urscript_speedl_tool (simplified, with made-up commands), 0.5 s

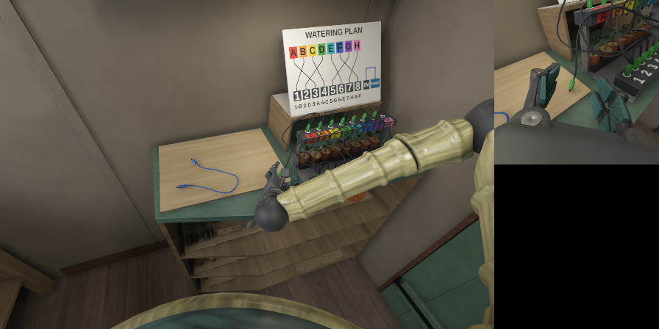R 125 558 520, 28 34 90, 83 39 -40, 65. Base. Camera 1519, 0 70 72, 100 0 0

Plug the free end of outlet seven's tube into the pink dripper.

speedl(in_tool([-0.006, -0.006, 0.006, -0.02, 0.05, 0.06]), a=5)
rq_move(106)
set_base([0.000, 0.000, 0.000])
